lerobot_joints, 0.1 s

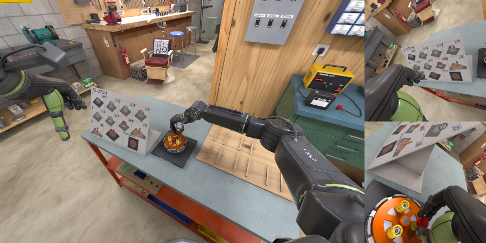R joints 70 31 -82 75 70 -46 7, 610 -107 112, 1 0 -100, 79 62 1, 14, tips 15 33 124, 24 60 125, 6 63 126, -10 40 61, -21 40 55. L joints 103 53 -66 122 81 -101 65, 425 194 426, -1 -1 -100, -100 0 1, 96, tips 15 12 123, 21 -106 124, 4 -106 125, -13 -107 122, -28 -104 102. Torso joints 463. Base. Camera 106 -18 658, 72 -17 -68, -22 -97 0
{"right_j1.pos": 70.0, "right_j2.pos": 31.3, "right_j3.pos": -81.7, "right_j4.pos": 74.6, "right_j5.pos": 69.6, "right_j6.pos": -45.8, "right_j7.pos": 6.7, "right_grip.pos": 14, "right_thumb_x.pos": 15.1, "right_thumb_y.pos": 33.1, "right_thumb_z.pos": 124.0, "right_index_x.pos": 24.2, "right_index_y.pos": 60.3, "right_index_z.pos": 125.4, "right_middle_x.pos": 5.8, "right_middle_y.pos": 63.1, "right_middle_z.pos": 125.8, "right_ring_x.pos": -10.1, "right_ring_y.pos": 40.2, "right_ring_z.pos": 61.1, "right_little_x.pos": -21.1, "right_little_y.pos": 40.0, "right_little_z.pos": 55.2, "left_j1.pos": 103.1, "left_j2.pos": 53.0, "left_j3.pos": -65.7, "left_j4.pos": 122.1, "left_j5.pos": 80.6, "left_j6.pos": -101.3, "left_j7.pos": 65.3, "left_grip.pos": 100, "left_thumb_x.pos": 15.0, "left_thumb_y.pos": 12.0, "left_thumb_z.pos": 123.1, "left_index_x.pos": 21.1, "left_index_y.pos": -105.6, "left_index_z.pos": 124.2, "left_middle_x.pos": 4.0, "left_middle_y.pos": -106.2, "left_middle_z.pos": 125.3, "left_ring_x.pos": -12.6, "left_ring_y.pos": -106.9, "left_ring_z.pos": 121.5, "left_little_x.pos": -28.2, "left_little_y.pos": -104.4, "left_little_z.pos": 102.2, "t1.pos": 462.6, "forward.pos": 0.0, "left.pos": 0.0, "turn_left.pos": 0.0}

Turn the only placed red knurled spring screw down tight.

{"right_j1.pos": 69.4, "right_j2.pos": 31.0, "right_j3.pos": -82.2, "right_j4.pos": 81.0, "right_j5.pos": 50.2, "right_j6.pos": -52.5, "right_j7.pos": 38.8, "right_grip.pos": 1, "right_thumb_x.pos": 17.2, "right_thumb_y.pos": 51.0, "right_thumb_z.pos": 117.4, "right_index_x.pos": 22.2, "right_index_y.pos": 50.1, "right_index_z.pos": 121.7, "right_middle_x.pos": 5.5, "right_middle_y.pos": 51.7, "right_middle_z.pos": 121.1, "right_ring_x.pos": -10.1, "right_ring_y.pos": 40.4, "right_ring_z.pos": 58.7, "right_little_x.pos": -21.0, "right_little_y.pos": 40.1, "right_little_z.pos": 53.6, "left_j1.pos": 103.2, "left_j2.pos": 53.0, "left_j3.pos": -65.6, "left_j4.pos": 122.3, "left_j5.pos": 80.7, "left_j6.pos": -101.4, "left_j7.pos": 65.4, "left_grip.pos": 100, "left_thumb_x.pos": 15.0, "left_thumb_y.pos": 11.9, "left_thumb_z.pos": 123.1, "left_index_x.pos": 21.1, "left_index_y.pos": -105.6, "left_index_z.pos": 124.2, "left_middle_x.pos": 4.0, "left_middle_y.pos": -106.2, "left_middle_z.pos": 125.3, "left_ring_x.pos": -12.6, "left_ring_y.pos": -106.9, "left_ring_z.pos": 121.5, "left_little_x.pos": -28.2, "left_little_y.pos": -104.3, "left_little_z.pos": 102.2, "t1.pos": 462.7, "forward.pos": 0.0, "left.pos": -0.1, "turn_left.pos": 0.0}
